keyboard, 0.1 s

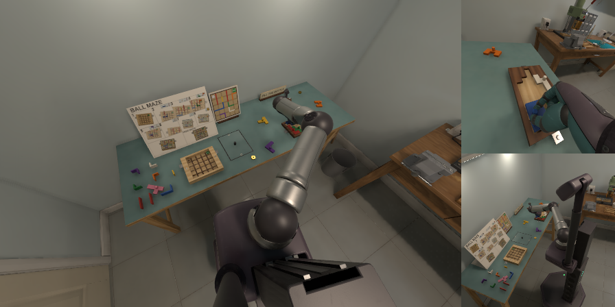R 404 739 747, 11 92 37, 96 -1 -27, 1, tips 16 35 125, 16 59 126, 7 44 65, -10 42 57, -22 41 52. Base. Camera 790, 0 84 54, 100 0 0

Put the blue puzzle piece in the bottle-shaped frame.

> a1 f1 l1 x1
